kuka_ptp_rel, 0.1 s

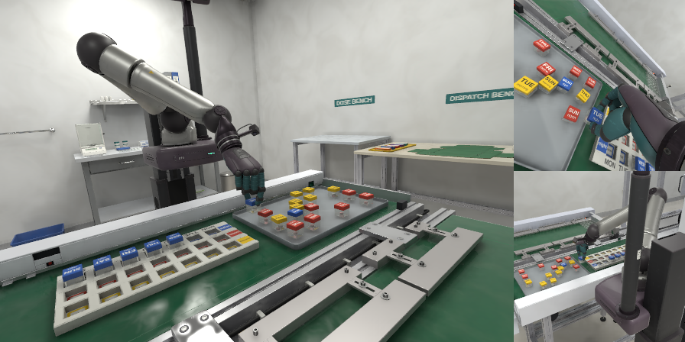R joints 52 60 65 116 -116 41 81, 544 4 81, 0 0 -100, 100 2 0, 14, tips 15 26 124, 15 66 125, 6 45 62, -10 43 56, -22 42 51. Torso joints 752. Base. Camera 1067 -345 286, -80 56 -21, 59 81 -8

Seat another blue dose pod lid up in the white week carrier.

PTP_REL {A1 3.80, A2 -0.89, A3 -1.02, A4 -0.16, A5 1.38, A6 -3.59, A7 -3.98}
GRIP(0.2)
